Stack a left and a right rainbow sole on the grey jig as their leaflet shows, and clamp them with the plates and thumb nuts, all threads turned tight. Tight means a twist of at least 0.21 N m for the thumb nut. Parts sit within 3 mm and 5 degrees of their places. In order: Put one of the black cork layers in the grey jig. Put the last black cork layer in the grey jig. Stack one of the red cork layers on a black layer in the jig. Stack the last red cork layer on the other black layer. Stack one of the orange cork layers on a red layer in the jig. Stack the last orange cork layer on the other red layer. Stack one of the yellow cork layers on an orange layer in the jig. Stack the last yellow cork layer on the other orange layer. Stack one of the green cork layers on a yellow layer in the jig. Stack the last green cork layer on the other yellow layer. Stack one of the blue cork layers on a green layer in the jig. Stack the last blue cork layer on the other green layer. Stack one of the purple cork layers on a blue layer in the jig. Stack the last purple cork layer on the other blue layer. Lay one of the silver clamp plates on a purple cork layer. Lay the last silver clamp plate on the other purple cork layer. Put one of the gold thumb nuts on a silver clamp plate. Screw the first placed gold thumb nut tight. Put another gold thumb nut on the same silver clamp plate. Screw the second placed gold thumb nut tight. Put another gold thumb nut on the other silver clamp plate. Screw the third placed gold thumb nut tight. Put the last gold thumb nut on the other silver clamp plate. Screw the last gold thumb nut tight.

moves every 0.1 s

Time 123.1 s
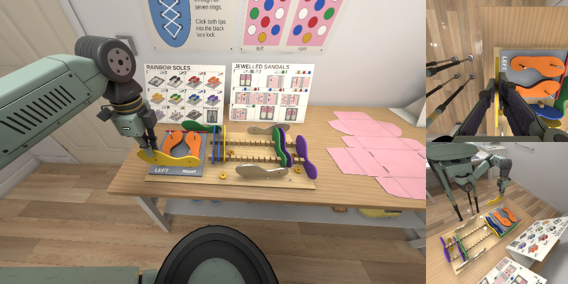C545 R453581322500600500506500600005e419543241 E503545

R500500500
hold
hold
R500499500
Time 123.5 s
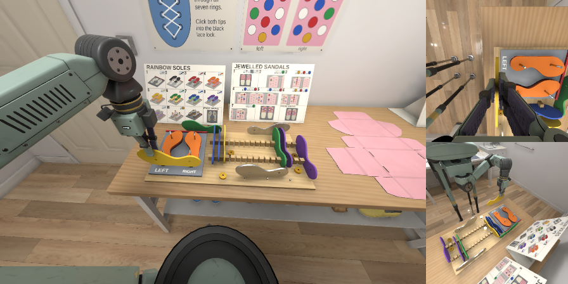C545 R453581322500600500506500600005e419543241 E503545

R499498501500501500500
R494498507499506501500
R488499515498514502500
R480500526497523504500
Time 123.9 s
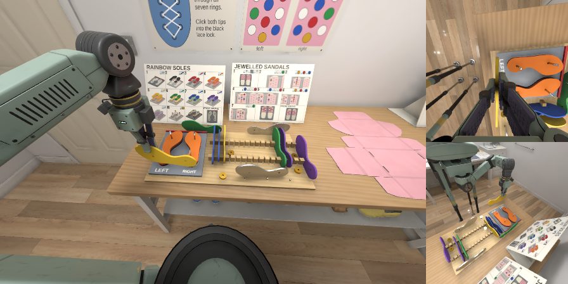C545 R451581325499600499516502599005e419543245 E503545

R474500534497530505500
R471500538496534505500
R470500538496535505500e504500534
R469500540496537506500e508493531
